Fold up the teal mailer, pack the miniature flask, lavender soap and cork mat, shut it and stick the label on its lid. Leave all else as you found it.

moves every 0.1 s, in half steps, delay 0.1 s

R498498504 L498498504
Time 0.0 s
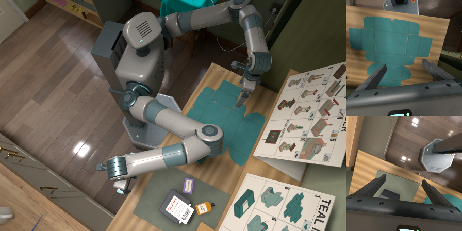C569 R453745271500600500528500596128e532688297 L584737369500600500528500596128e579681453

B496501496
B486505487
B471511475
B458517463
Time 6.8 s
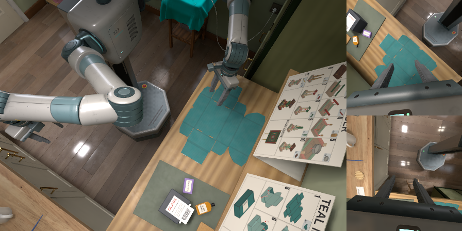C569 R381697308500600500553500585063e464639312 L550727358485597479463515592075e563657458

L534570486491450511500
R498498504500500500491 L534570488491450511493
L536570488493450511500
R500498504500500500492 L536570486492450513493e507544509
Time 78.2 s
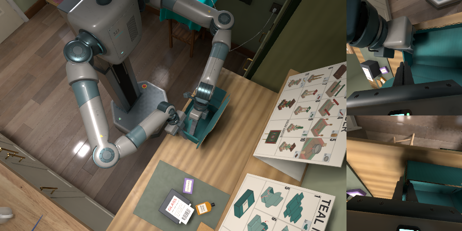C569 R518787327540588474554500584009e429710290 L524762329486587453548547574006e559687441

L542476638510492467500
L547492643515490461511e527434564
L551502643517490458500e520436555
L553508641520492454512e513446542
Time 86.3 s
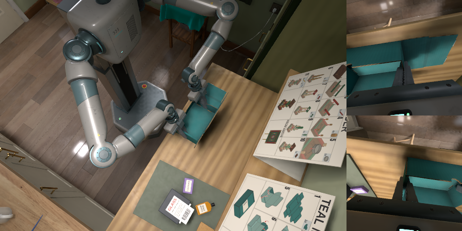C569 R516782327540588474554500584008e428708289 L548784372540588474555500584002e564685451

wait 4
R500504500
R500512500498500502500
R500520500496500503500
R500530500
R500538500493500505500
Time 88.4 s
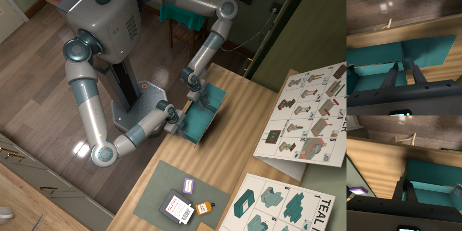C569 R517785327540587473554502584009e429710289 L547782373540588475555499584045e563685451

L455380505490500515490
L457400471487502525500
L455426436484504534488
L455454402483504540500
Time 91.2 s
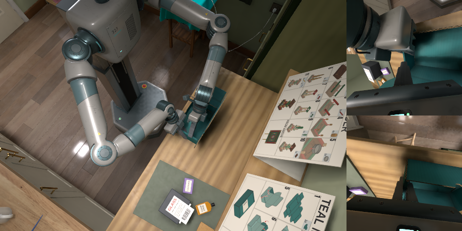C569 R517785327540587472554502584009e429710289 L522769323481585450547553571000e555696437

L502556502
L502558502
L502560502
hold
hold
L504564502
L504568502
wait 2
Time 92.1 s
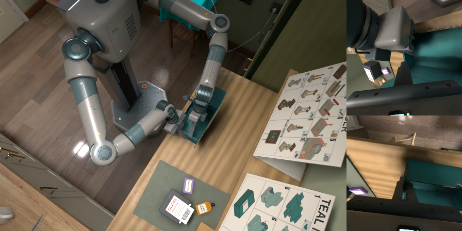C569 R517785327540587472554502584009e429710289 L522769323480584450546553571000e555696437

R498528502495502507506
R498528502497502506500
hold
R500520502500500504506
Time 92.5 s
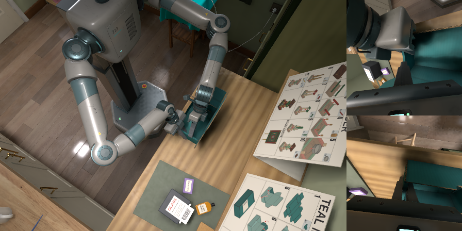C569 R517786327540588473554502584010e429710290 L522769323480584450546553571000e555697437

R500520502500500504500
hold
hold
hold
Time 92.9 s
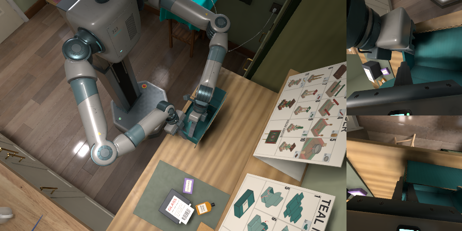C569 R516787327539588473554501584010e429710290 L522769323480584450546553571000e555697437

hold
R500512502500500502490 L502540502
R500508502 L502514502
R500504502502500500500 L502488502
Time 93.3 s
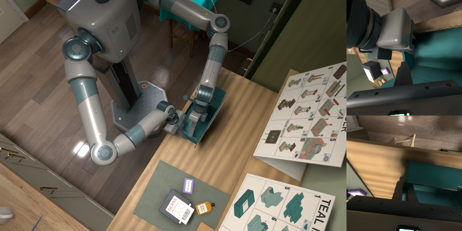C569 R516787327539588473554501584009e428710290 L522769323480585451546553571000e555696437

R500502502 L503464508
R500502502502500500500 L509444541503498492500e521446527
L516432583503498492500e539436563
L526438618e551440597
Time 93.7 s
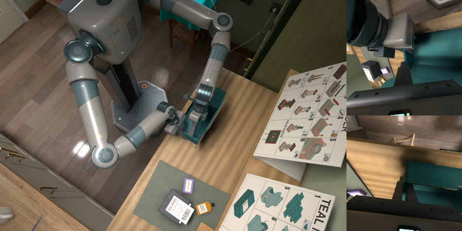C569 R517787327540588474554500584009e428710289 L523763327483586453547549573000e558689440

L536452631e551454611
L549472631500500502500
R500502502500500500500 L559490626499502506500
L567502625497504510500
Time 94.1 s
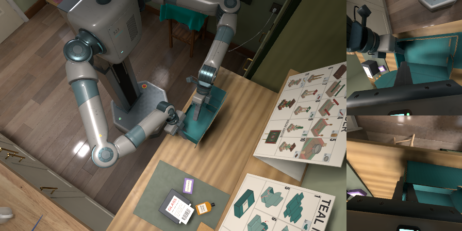C569 R517787327540588474554500584009e428710289 L530757347484587452547549573000e566683459

L572508624497506512500
L576510624496506514500
L576512624496506514500
L576512624496506516500e504528635
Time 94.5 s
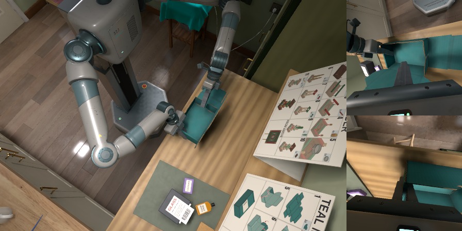C569 R517787327540588474554500584009e428710289 L541758364478585451546553571000e570686476

L574514622496506514500
L572522618497506512500
L571534615497504510500
L567550611495504507500
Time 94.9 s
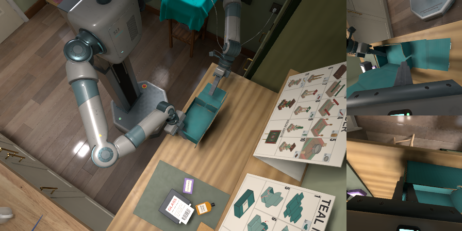C569 R517787327540588474554500584009e428710289 L553761383470582450544558568000e570690498

L565562609495502505500
L564570606493500505500e476542582
L564574604
L564576604494500503500
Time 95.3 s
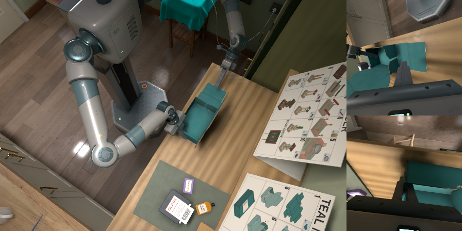C569 R517787327540588474554500584009e428710289 L565772402466579448543562566000e566698517

L561574598496500503500
R498502500506500497500 L542564570
R498500500511500493500 L518554532498500502500
R498500500515500492500 L500544504
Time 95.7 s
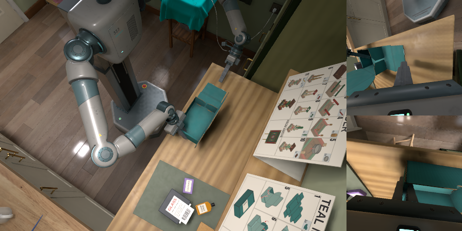C569 R517787327540588475554499584009e427710289 L573781414465577446542564564000e563703524

R496500498517500490500 L490540485
L474526465
L461508441e514504453
R498502500498500502500 L451482426e519492446
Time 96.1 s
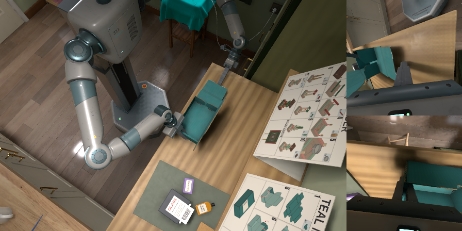C569 R517787327545588482554490584009e421710288 L570787410465576446541565564000e563707521

R500502502491500507500 L447462419
R500502502487500510500 L445452419498498496500
R501502506487500510500 L442448416497494494500
R501502506489500507500 L445450421491490491500
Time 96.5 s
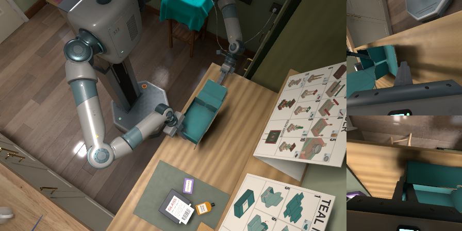C569 R516787327540588475554498584009e426710289 L562781397467577445542564564000e565704514

L447452423487486490520
R503500510500500500500 L444450417481482488500
R503500508 L443458419480480483531
L452462430480478481500
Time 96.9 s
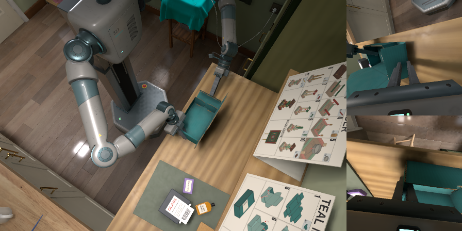C569 R516787327539588474554500584009e427710289 L555775387475575439541565564034e567701510

L451468436480478479515
L449482435485478476500e490568465
L452492434489476471500e480606451
L465504443500476466500
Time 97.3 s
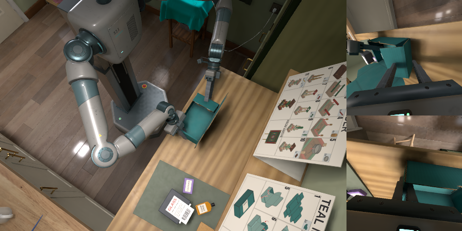C569 R517787327540588474554500584009e428710289 L548771377491571431541566563058e567703506

L479512459514482463500
L491518475527488463500
L494526485535492464500
L495534491540494467500
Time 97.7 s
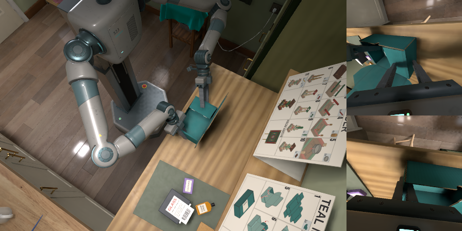C569 R517787327539588474554500584009e428710289 L544773370514577438548550572058e565715491

L495544493544496467497
L497548496546498469500
L496550498546500471496
L500544504546502473500
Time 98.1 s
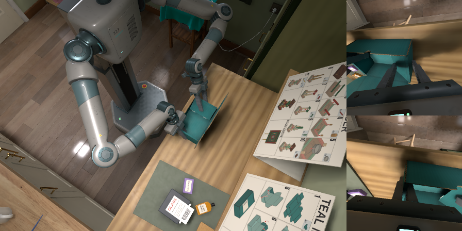C569 R516787327539588474555501584009e428710289 L544779369528585455552526581052e565713476

L503530508544502473491
L508518515543500475500
L510508517541500477490
L512502520532500482460
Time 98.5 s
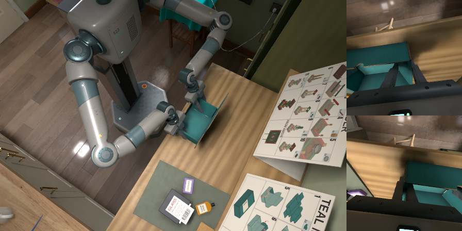C569 R516787327539588474555501584009e428710289 L545783371543588479554494584035e561709455

L506500515520500488490
L504504515508500497490
L506506513498498504490
L506502513491498509490
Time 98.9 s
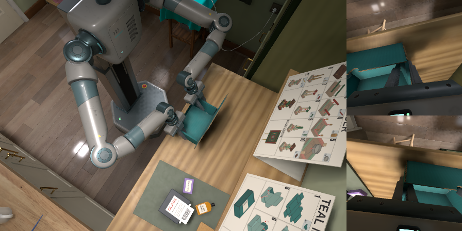C569 R516787326540588474554500584009e427710289 L546783372545587481555491583024e561708455

L505500513487498510490
L503496508489500509490
L501496506493500505492
L500496504500500502494
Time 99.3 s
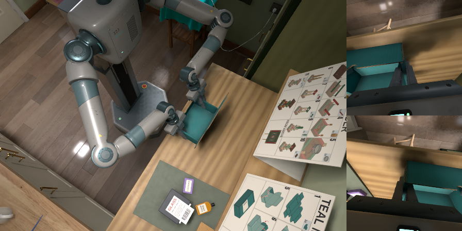C569 R517787327540588474555500584009e428711289 L546783373540588474555499584010e563709461

L498496502500500500495
hold
hold
L498498500500500502500
hold
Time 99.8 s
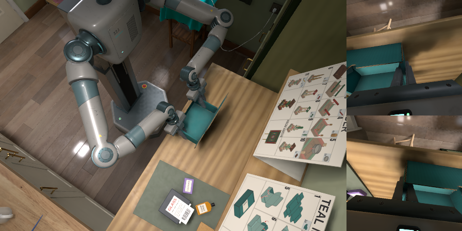C569 R517787327540588474555500584009e428711289 L546783373540588475554499584009e563708462

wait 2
L498506500502500500500
L498514500
L498522502504500498500
L498526502506500497500
L498534502508500497500
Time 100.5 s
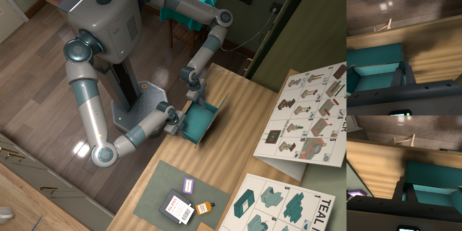C569 R516787327539588474555500584009e428710289 L546783373540588475555499584009e563709461

R502500504 L498542502509498495500
hold
L498540502508498497500
L498536504
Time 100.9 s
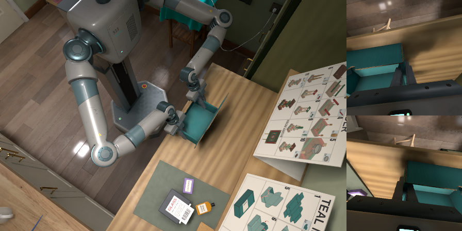C569 R516787327539588474555501584009e428710289 L546784373541587474555499584010e563709461

hold
hold
hold
R493494509 L489518509506498501500
R482488516 L478504513504498500500
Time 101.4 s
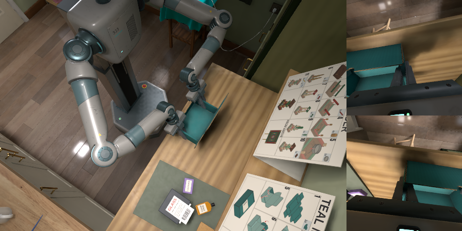C569 R516787327539588474555501584009e428711289 L547785373541588475555498584009e562710461

R473482521 L470490518502498502500
R469476522 L465478520500498504500
R477476519 L474476517
hold
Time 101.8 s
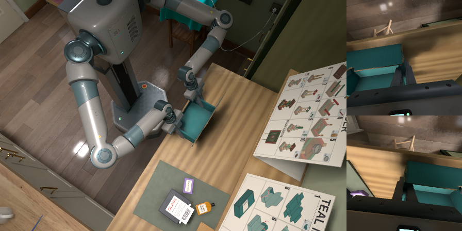C569 R513785329539588474555501584009e426710289 L543783375540588475555499584009e563710461

L493492505
hold
hold
B504498500
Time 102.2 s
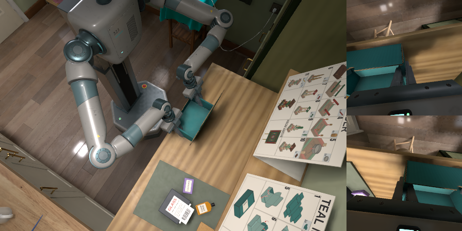C569 R512784330539589474555500584009e426710289 L542782376540588475555499584009e563709461

B513492500
B526484501
B537478501
B542475501
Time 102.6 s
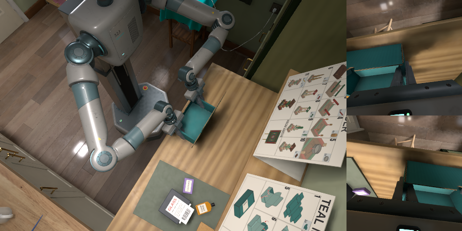C569 R516784321539588474555501584009e431710279 L546781368540588474554499584009e568709452

B540476500
B531482501
B517490500
hold
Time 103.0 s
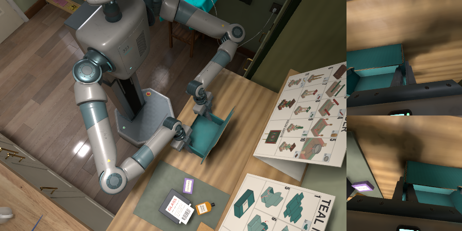C569 R524785306539589475554500584009e437710267 L554783352540588476554498584009e574709440

hold
hold
hold
hold
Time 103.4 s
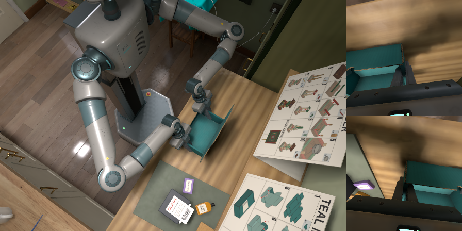C569 R523783308539588474554500584009e438710266 L553781355541588475554499584009e574709439

hold
R500496504
hold
hold
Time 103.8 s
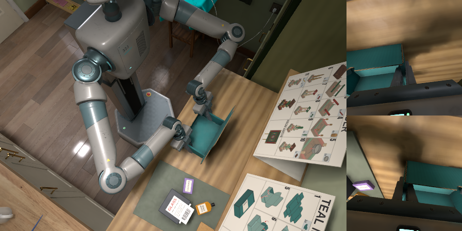C569 R524784307539589475554500584009e438710266 L554782353540588475554499584009e574709439

hold
hold
R502500502 L498502500
R502510504 L498512502
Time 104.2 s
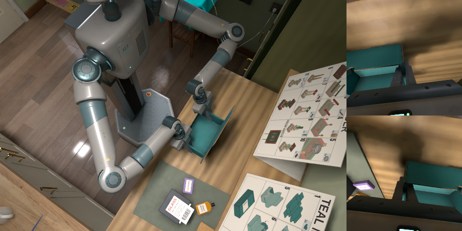C569 R524784307539589474555500584009e438710266 L554782353540588475554499584009e574709439

R502520504 L498522502
R499520506 L498522502
hold
hold
